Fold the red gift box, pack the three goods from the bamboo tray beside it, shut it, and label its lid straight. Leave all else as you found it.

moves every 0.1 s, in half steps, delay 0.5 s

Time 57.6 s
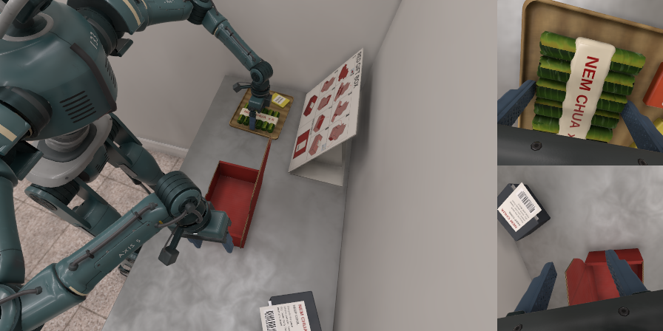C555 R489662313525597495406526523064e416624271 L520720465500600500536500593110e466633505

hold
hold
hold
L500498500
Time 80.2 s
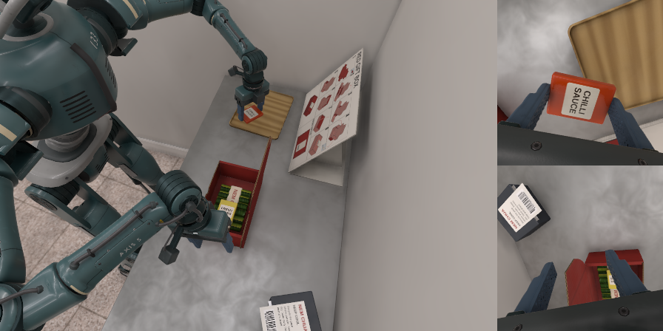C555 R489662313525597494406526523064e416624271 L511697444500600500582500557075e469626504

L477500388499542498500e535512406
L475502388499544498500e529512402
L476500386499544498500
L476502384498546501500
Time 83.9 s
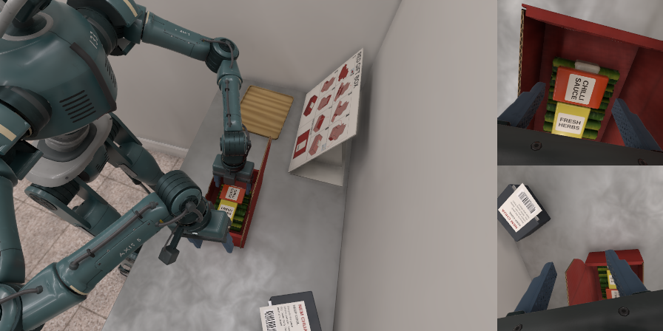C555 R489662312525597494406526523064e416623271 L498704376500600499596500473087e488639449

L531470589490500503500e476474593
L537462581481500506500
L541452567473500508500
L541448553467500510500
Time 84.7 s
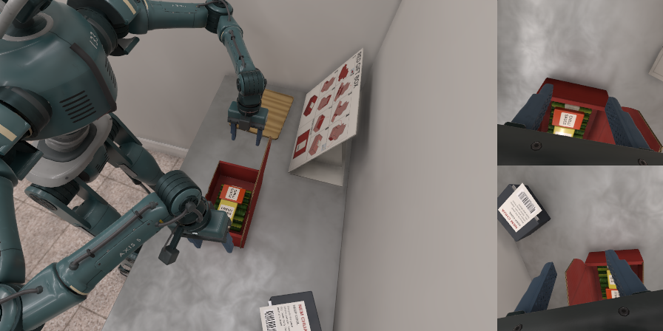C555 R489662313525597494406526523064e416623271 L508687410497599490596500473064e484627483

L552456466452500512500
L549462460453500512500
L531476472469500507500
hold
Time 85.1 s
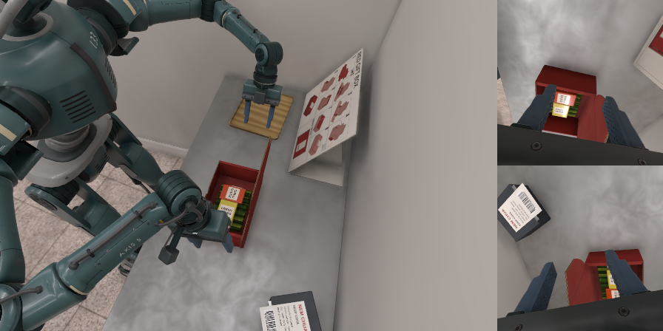C555 R489662313525597494406526523064e416623271 L517676417490593465596500473061e477625495

L502498499
hold
R506498505 L499502498
R528492525502502506500 L496512487501500502500
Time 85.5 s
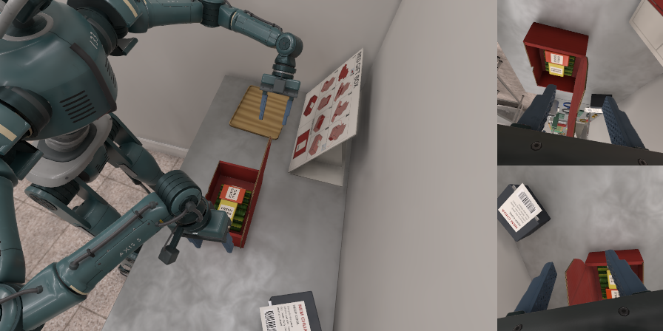C555 R489662313525597494406526523064e416623271 L527668411482575437596500473061e478628492

R556482548504504513500 L493524475
R571478562505504517500 L493532469501500502500e508506485
R569478565505504517500 L492530467501500502500
R554484568503502511500 L492526467
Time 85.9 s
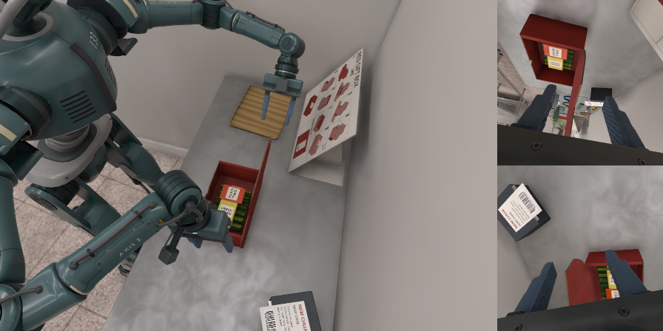C555 R489662313525597494406526523064e416623271 L528667410482574435596500473061e479629491

R541490573502500506500 L492528467501500502500
R532496578499500502500 L493530469
R525498578e544488556 L493528469
R523500577 L491528469501498502500
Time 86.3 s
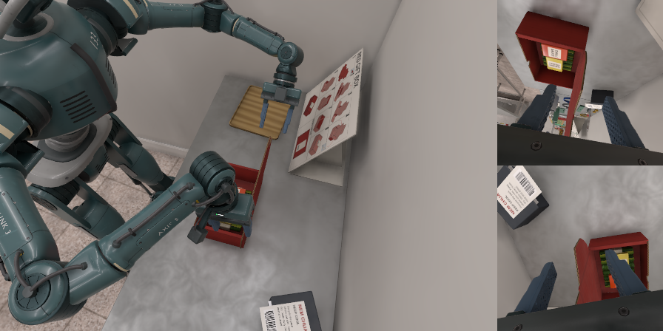C555 R500658323516599496405516525064e430622279 L527672405481574435596501473061e480631489

R520500573 L491528469
R512500547 L495518483
L498506494
hold
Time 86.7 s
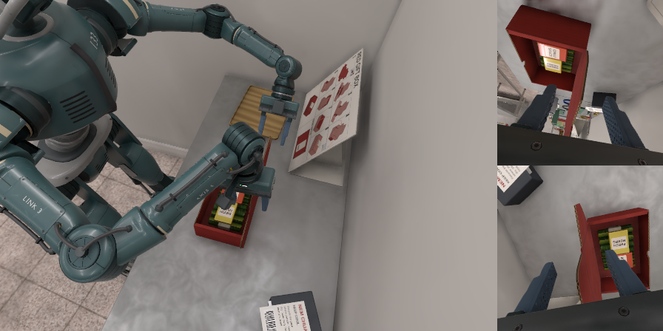C555 R508657338510599497404511526064e444620293 L525678398480574436596502473061e481633485

R499500498502500499460 L500500500502500499460
R500502500502500499460 L502500499500500500460
R500502500500500500460 L500498500500502500460
R500500500500500500460 L500500500500500500460
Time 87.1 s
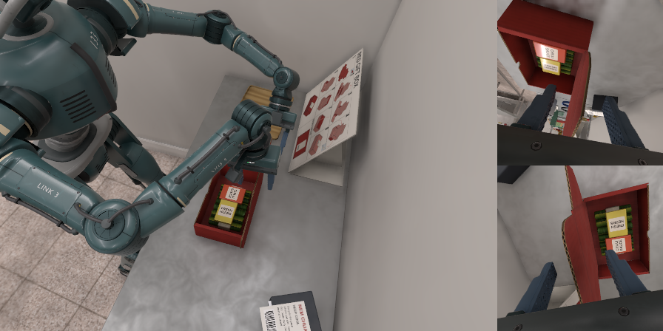C555 R512656350511599496404511526064e451619303 L524683393480574436596503473061e482636481

R500498500500500500460 L500500500500500500460
R500500500500500500464
hold
hold
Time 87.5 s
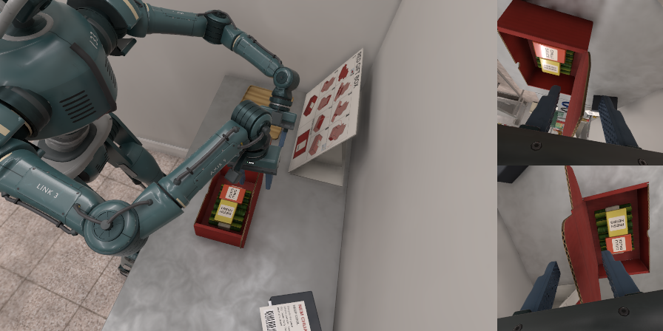C555 R512657350511599497404511526050e451619303 L524683393480574436596503473046e482636481

R500500500
hold
hold
hold
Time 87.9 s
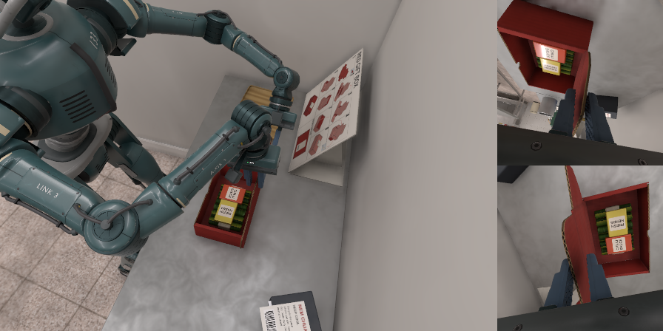C555 R512656350511599497404511526014e451619303 L524683393480574436596503473010e482636481

hold
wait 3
R496502499494500481500
R490504501489500462500
R486506502486500454500
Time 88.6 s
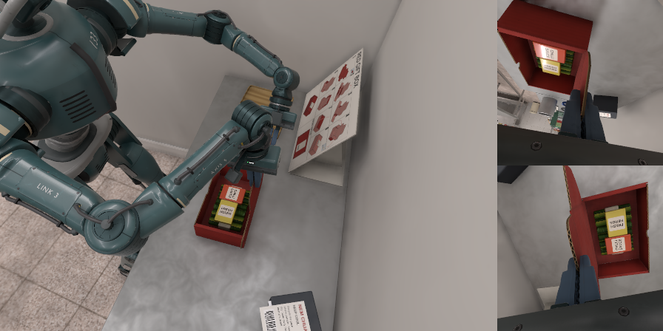C555 R512657350510599497404511526002e451619303 L524683393480574436596503473002e482636481

R486506502486500454500
R489508503486500454500
R489510503486500454500
R490510503486500454500
R490512503487500456500
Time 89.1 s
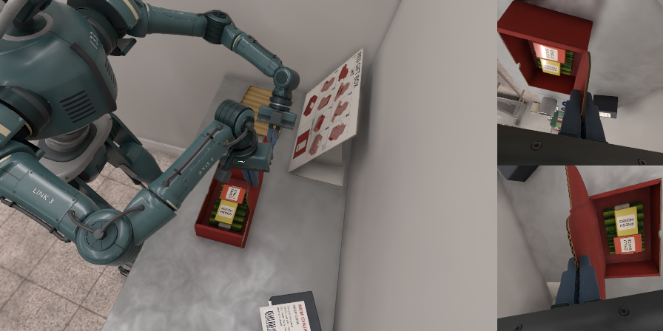C555 R510657351527596493408528525002e448620300 L524683393480574436596503473002e482636481

R490512503486502454500
R492514502485502456500e496520501
R492514502484500455500
R494514502485500456500
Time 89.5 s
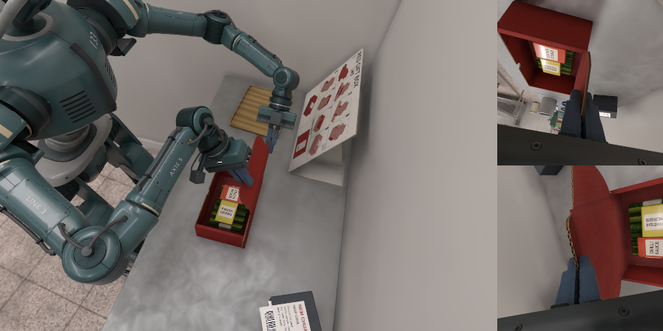C555 R507658351557581485422559522002e444623293 L524683393480574436596503473002e482636481

R496514501487502456500
R498516501487502456500
R498516501484500455500
R496514501486500460540e504526520
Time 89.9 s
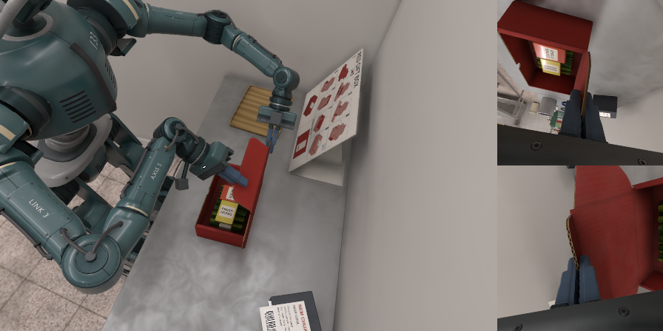C555 R505661352580556479446583515002e441628291 L524683393480574436596503473002e482636481

R498504501494502485540
R500496500501502510540
R502494499505500524534
R500494492508500527500
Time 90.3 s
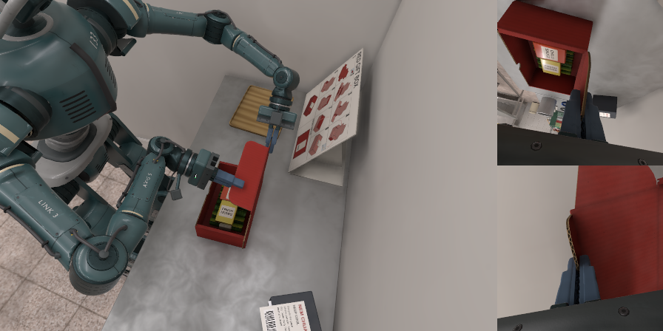C555 R504664352594525475477597507002e440635293 L524683393480574436596503473002e482636481

R489490455509500531500
R477486415510500534521
R472488398516498539500e418436406
R476494405523496541500
